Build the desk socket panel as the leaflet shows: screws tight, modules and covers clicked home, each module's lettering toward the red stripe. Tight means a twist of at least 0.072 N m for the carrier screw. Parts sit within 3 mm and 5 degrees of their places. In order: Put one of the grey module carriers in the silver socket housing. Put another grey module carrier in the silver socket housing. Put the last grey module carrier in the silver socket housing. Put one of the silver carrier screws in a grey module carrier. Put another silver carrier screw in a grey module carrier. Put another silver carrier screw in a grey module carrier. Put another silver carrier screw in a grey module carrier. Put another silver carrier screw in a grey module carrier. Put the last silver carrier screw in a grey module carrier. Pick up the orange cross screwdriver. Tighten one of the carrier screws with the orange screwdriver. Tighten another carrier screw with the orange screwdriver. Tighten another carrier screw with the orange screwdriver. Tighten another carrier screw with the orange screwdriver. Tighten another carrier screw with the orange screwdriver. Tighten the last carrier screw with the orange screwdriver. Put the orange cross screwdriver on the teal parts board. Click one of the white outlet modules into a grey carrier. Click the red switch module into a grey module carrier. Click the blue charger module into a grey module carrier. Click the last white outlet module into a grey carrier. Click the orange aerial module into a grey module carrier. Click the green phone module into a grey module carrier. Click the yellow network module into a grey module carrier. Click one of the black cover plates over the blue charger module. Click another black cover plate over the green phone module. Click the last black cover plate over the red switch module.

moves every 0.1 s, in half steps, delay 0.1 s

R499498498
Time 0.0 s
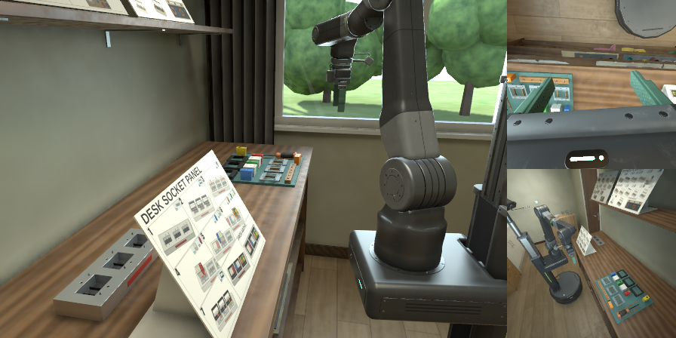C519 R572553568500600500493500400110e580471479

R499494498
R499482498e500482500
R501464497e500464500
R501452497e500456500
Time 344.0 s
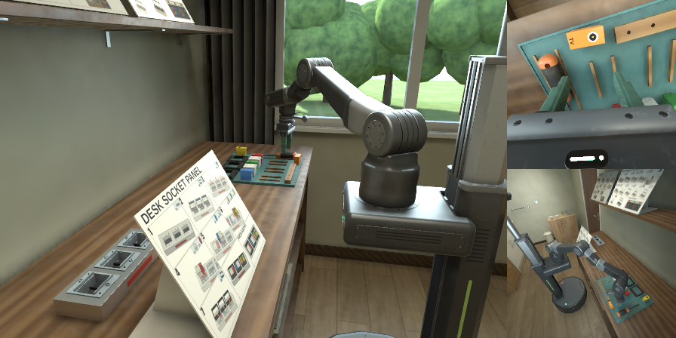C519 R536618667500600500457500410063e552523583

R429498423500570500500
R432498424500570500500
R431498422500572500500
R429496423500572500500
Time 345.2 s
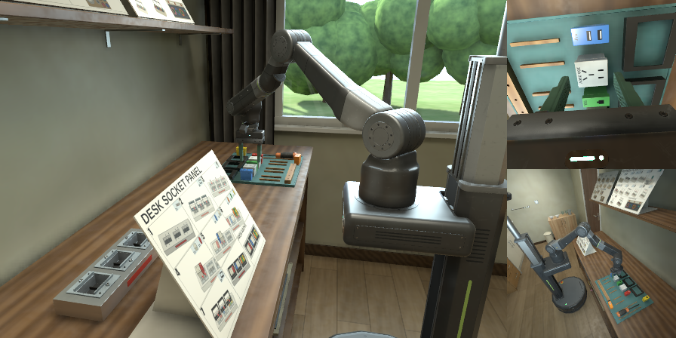C519 R497618626500600500402500521063e530503560

hold
R500500497
R500512497
R502524499500498500500
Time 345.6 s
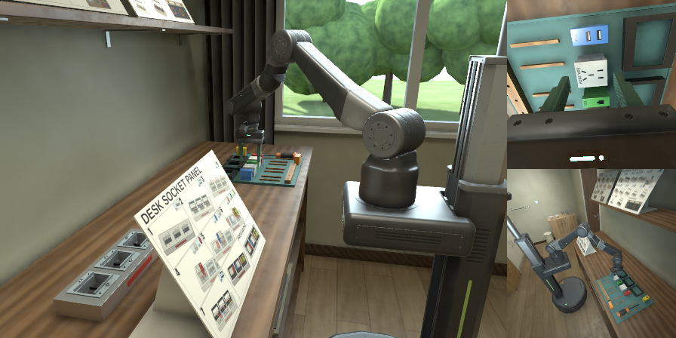C519 R497618626500600500402500521063e530503560

R502526499
R502522499
R500512497
hold
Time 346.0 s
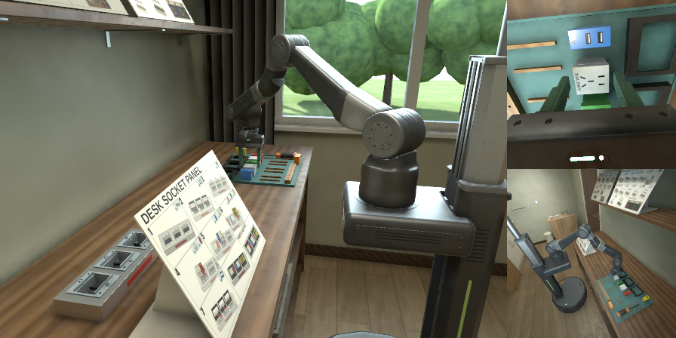C519 R497624626500600500402500520063e529507561

hold
hold
R502498499501500502460
R502498499501500502460
R502498499500500500460
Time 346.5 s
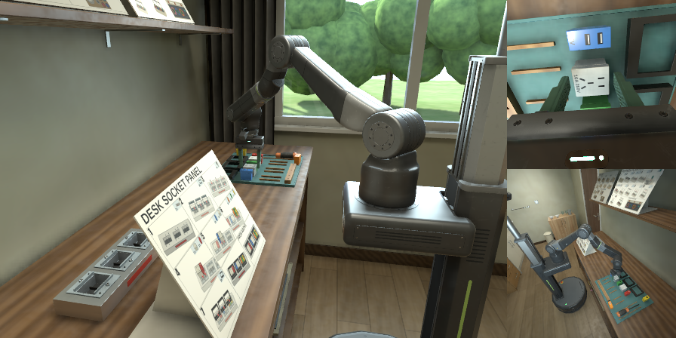C519 R496624626500600500402500520063e529507561

hold
hold
R500496497500500500460
R500496497500500500490
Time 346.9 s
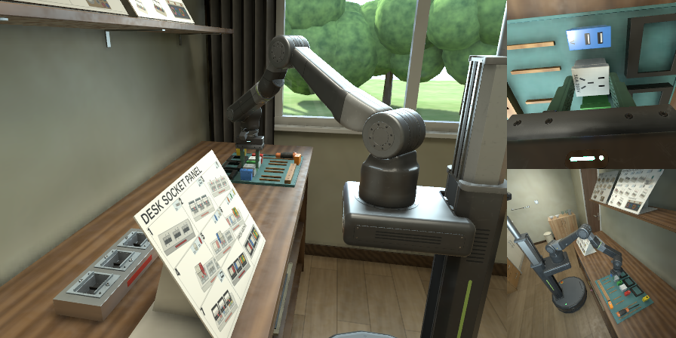C519 R496624626500600500402500520049e529507561

R502498499500500500490
R503472498500500500490
R502426496
R488408471
R465432424
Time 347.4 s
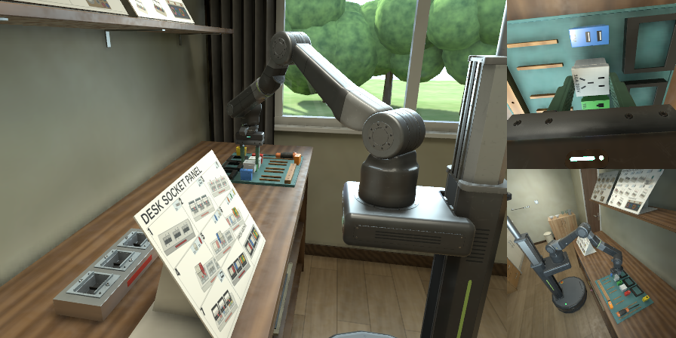C519 R496617626500600500402500520049e530502559

R448464389
R443484375
R443494372
R443498372
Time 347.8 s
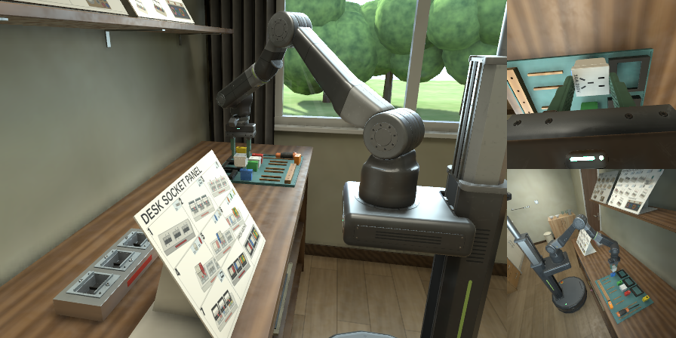C519 R486607605500600500402500520049e527490545

R441498374
R441498374
R443496372
R443496372
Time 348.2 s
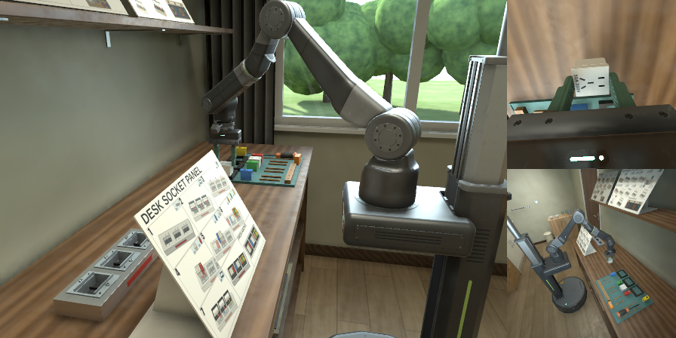C519 R473607577500600500402500520049e520485529

R444496374
R446498373
R446498373
R446498373
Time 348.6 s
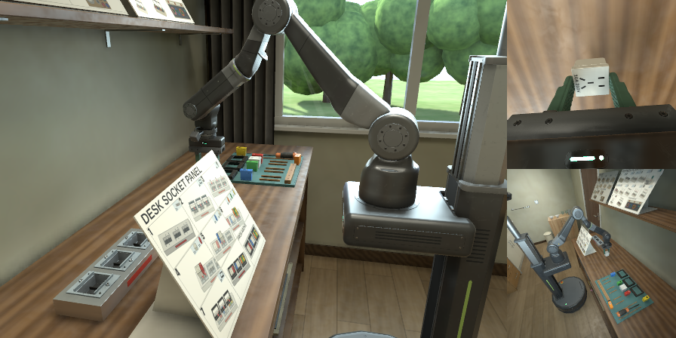C519 R460607550500600500402500520049e515482513

R447500372
R449500370
R449498370
R450498372
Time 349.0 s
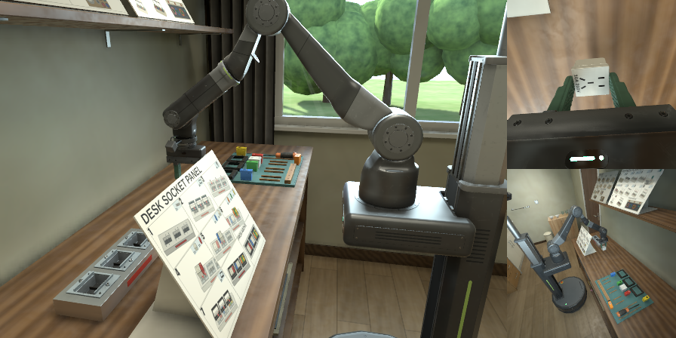C519 R448607521500600500402500520049e510484497

R452498371
R455500371
R455500371
R455500371
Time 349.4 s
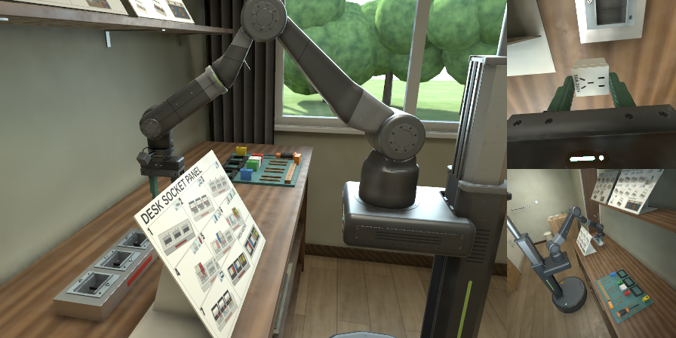C519 R437607492501600500402500520049e506488481

R456500370
R456500370
R456498370
R459500370
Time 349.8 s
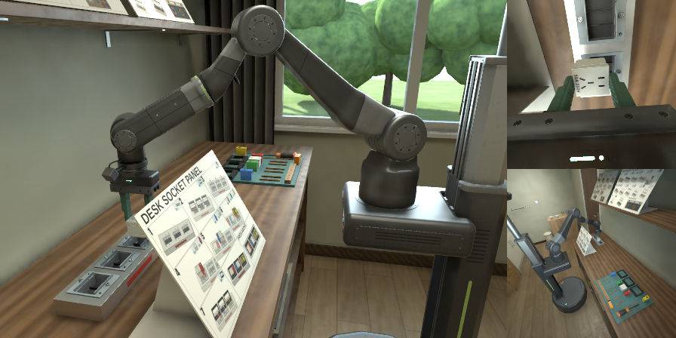C519 R427608463501600501402500520049e503496465

R459500370
R459502370
R465508388
R475522418
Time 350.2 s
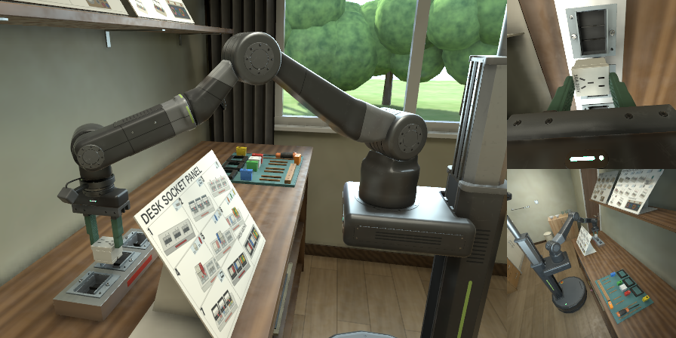C519 R417608434501600501402500520049e500510450

R486520455
R495510484
hold
hold
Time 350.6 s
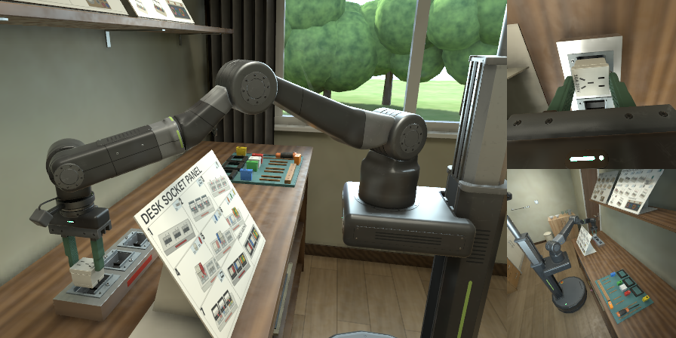C519 R413612422500600500402500520049e498520443

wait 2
R502498503
R504498505
hold
R504496505
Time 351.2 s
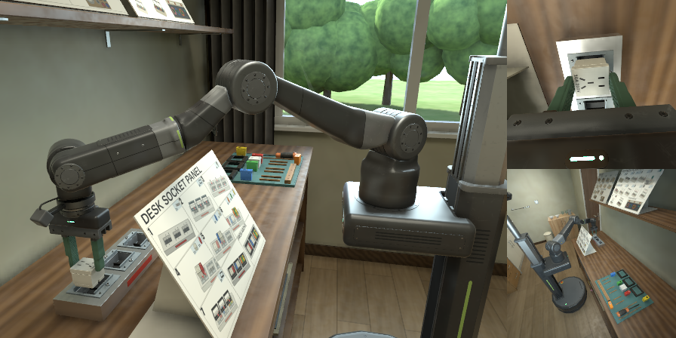C519 R414612422500600500402500520049e498520444

hold
hold
R501512502497500502500
R501526502494500502500
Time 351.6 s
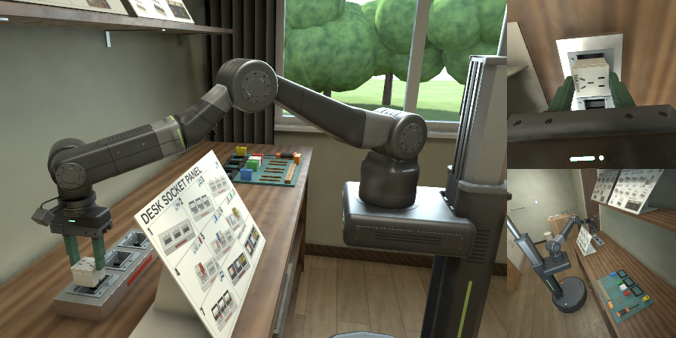C519 R414612423500600500402500520049e498520444

R501530502
R503526500498500501500
R503528500
R503526500
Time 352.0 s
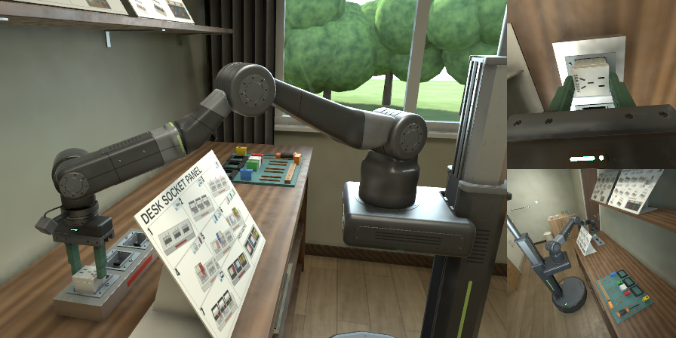C519 R414618423499600497402500520049e497522444

R501520502
hold
hold
R501522502
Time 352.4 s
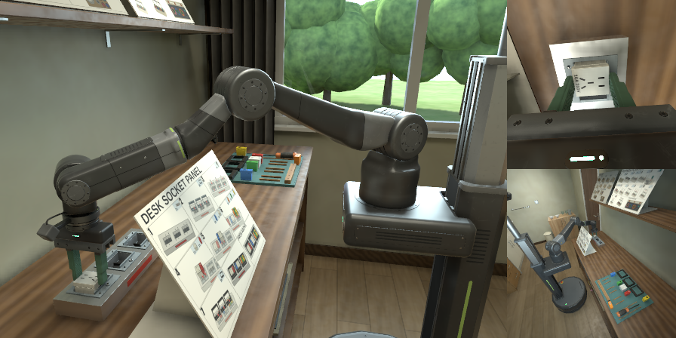C519 R414621423499600497402500520049e496524444

R501532502
R501530502
R501524502
R501516502
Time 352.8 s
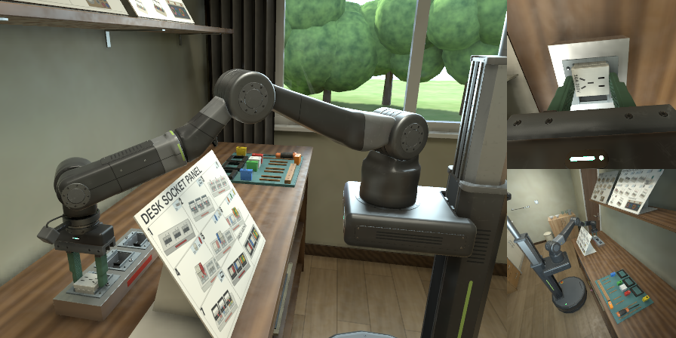C519 R414622423499600498402500520049e496526444

R501506502
R501498502
R501492502
R501490502
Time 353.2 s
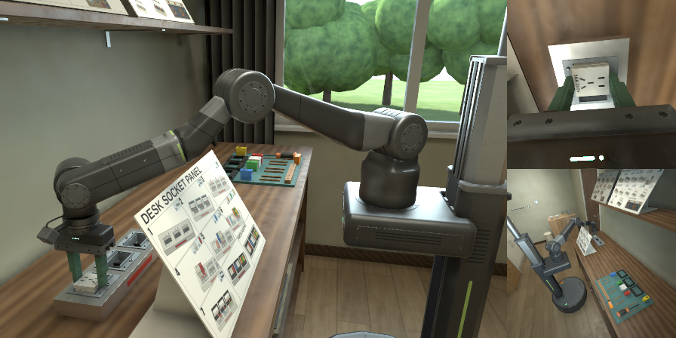C519 R414622423499600498402500520049e496525444

hold
hold
R501490502498500501510
hold
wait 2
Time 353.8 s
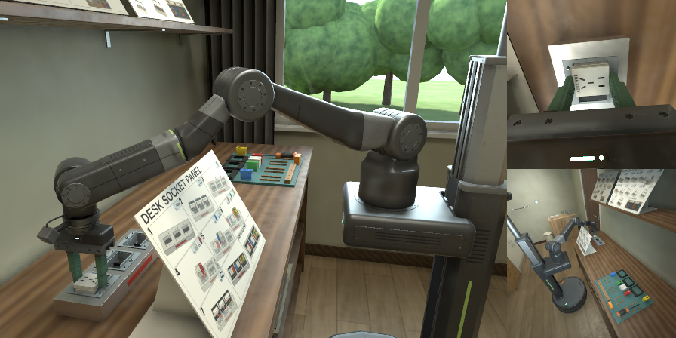C519 R414622423499600497402500520049e496524444

hold
hold
hold
hold
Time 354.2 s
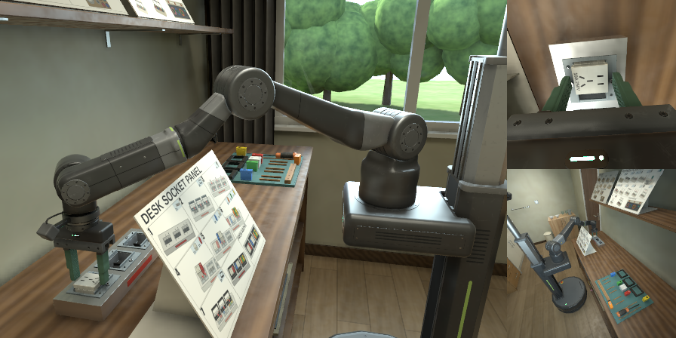C519 R413621423499600497402499520059e496523444

hold
hold
hold
R503478500500500500503
R503462500
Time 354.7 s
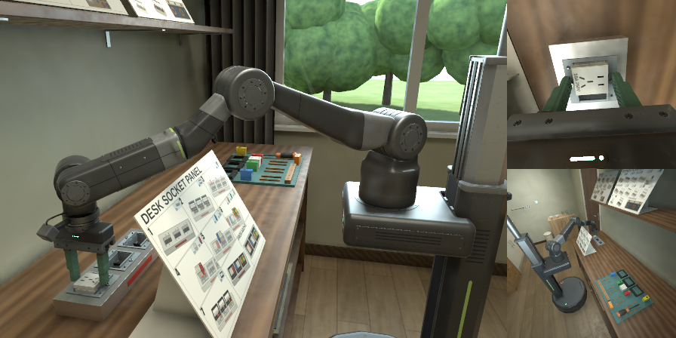C519 R413621423499600497402500520059e496524444

R503468500
hold
hold
hold
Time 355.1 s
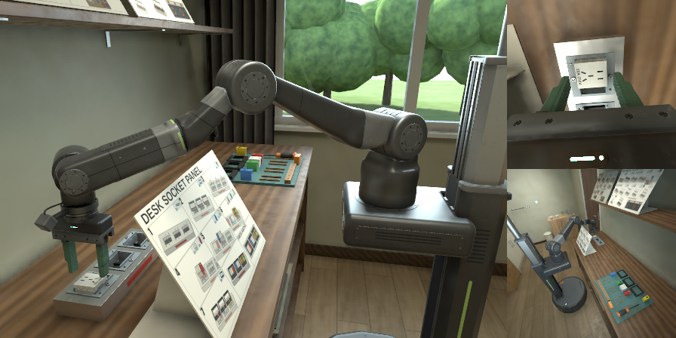C519 R414616423499600497402500520062e497521444

hold
B500499500
B500491500
B499479500
B499472500
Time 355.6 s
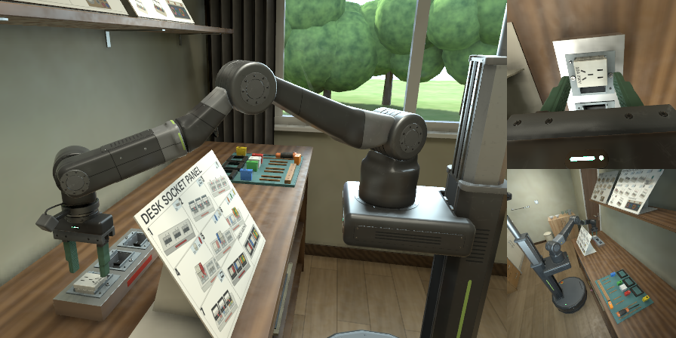C519 R414616424499600498402500520062e498521446

B499476500
hold
hold
hold
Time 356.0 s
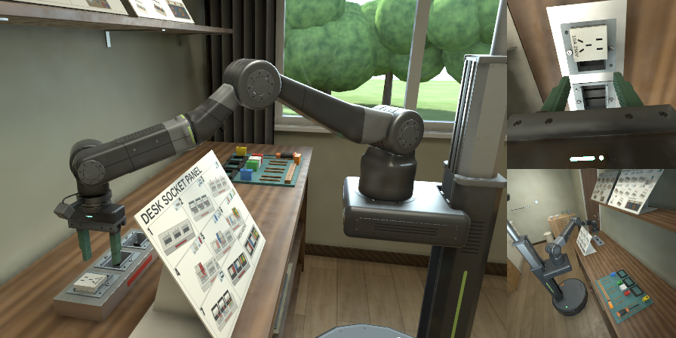C519 R416616433499600497402500520062e500521455

hold
hold
hold
hold
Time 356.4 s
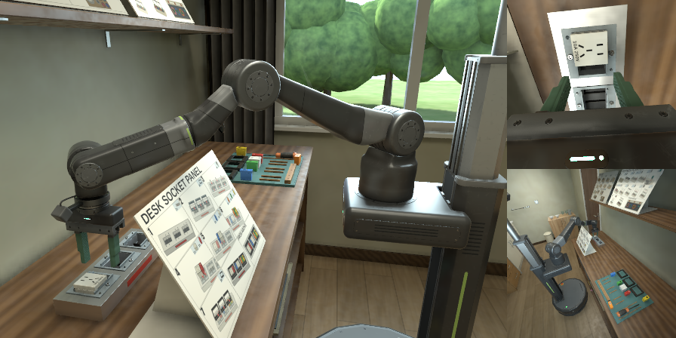C519 R416616432499600497402500520062e500521454

hold
R509498526
R518498554
R527496585
R537498608
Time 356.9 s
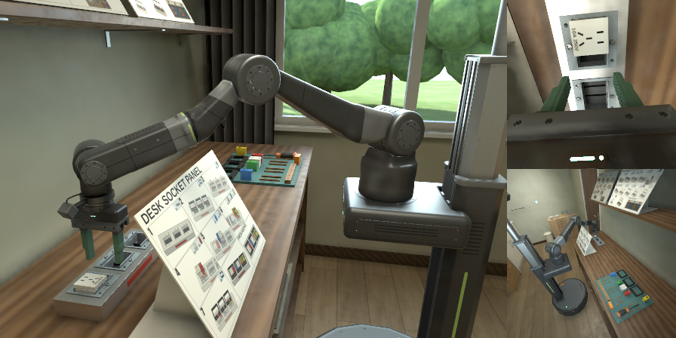C519 R418616438499600497402500520062e500517457

R542498621
R542498624
R542498624502498499500
R543498623
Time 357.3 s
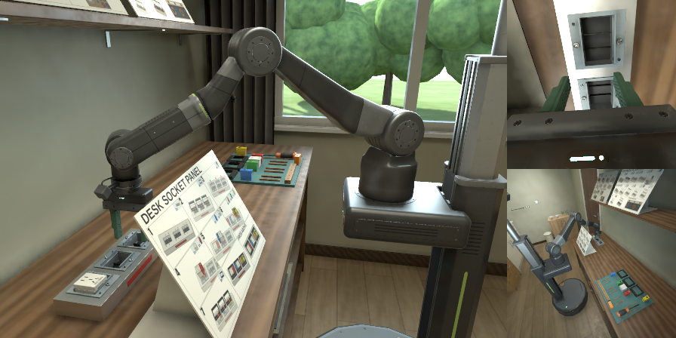C519 R426616463499600497402499520062e502503470

R543498623
R543498623
R543498623
R543500623
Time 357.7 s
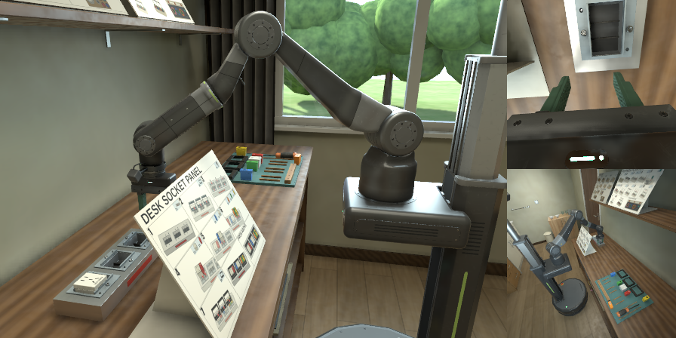C519 R435616490499600497402500519062e504495485

R545500622
R545500622502500499500
R545498622
R547500620
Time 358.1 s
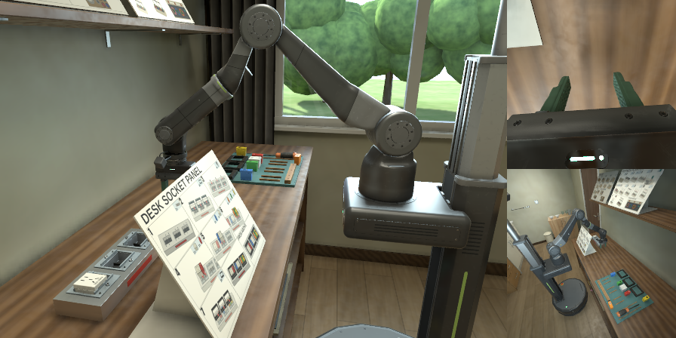C519 R444617517499600497402500519062e506491500

R548500622
R548500622
R547498620503500500500
R547498620
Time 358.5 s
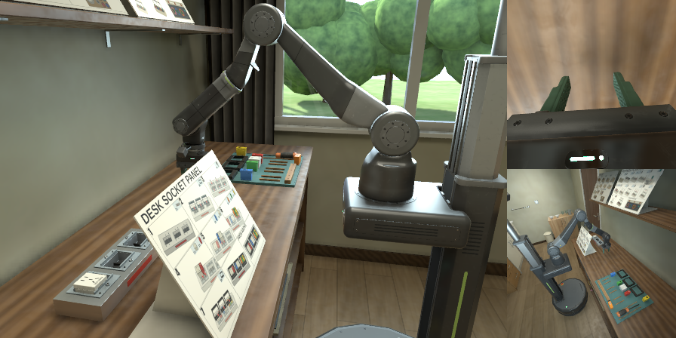C519 R454617544500600498402500519062e510489516

R548500619
R548500619
R548500619
R550500618
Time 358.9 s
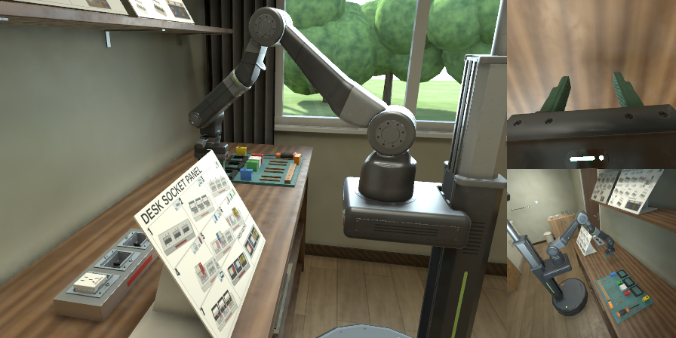C519 R465617571499600498402500519062e514490532

R550500618
R550500618
R550500618
R548500616
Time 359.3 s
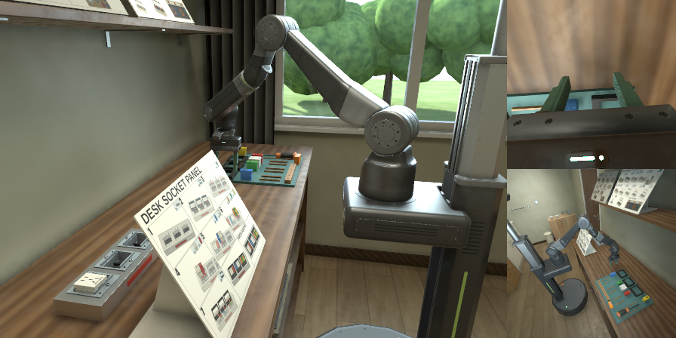C519 R475617598499600498402500519062e520494548

R548498616
R551498617
R551500617503502500500
R550500618
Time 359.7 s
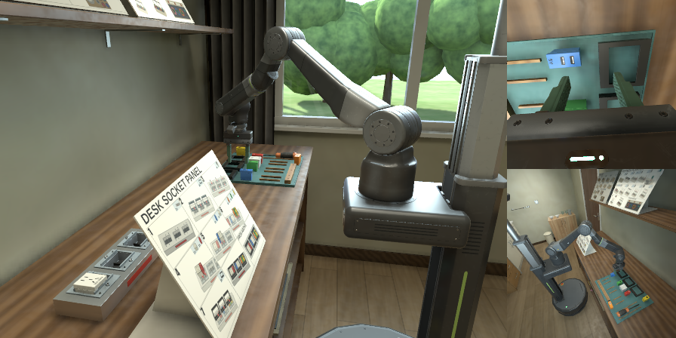C519 R486618624500600498402500519062e526502563

R548498616
R548498616
R548500612502500499500
R546500603
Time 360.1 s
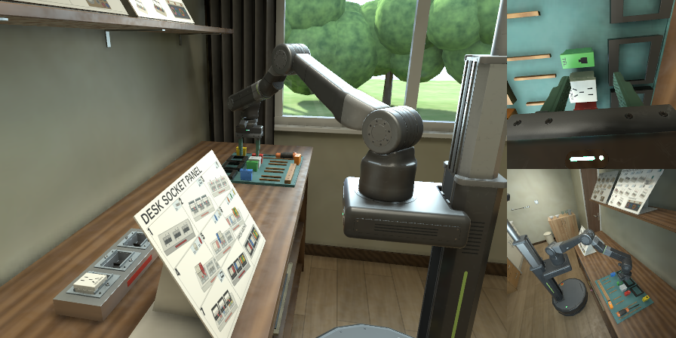C519 R497618650499600499402500520062e533515577

R534498575503500500500
R521498544
R509496518
hold
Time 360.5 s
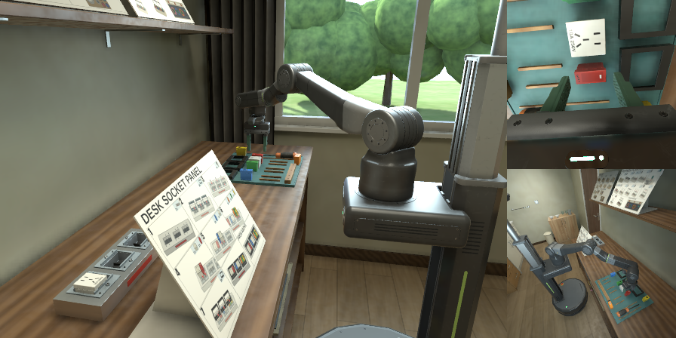C519 R504618668500600499402500520062e537530586

hold
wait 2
R500498497
R499498496
R500498493
